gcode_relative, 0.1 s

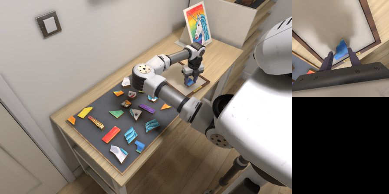R 561 -334 44, -1 -1 -100, -50 -87 1, 46. Base. Camera 188 458 842, 45 -49 -74, -74 -67 0

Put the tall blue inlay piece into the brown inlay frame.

G91 G1 X0.3 Y0.5 Z-2.4 A0.4 B0.0 C0.0 S36.2
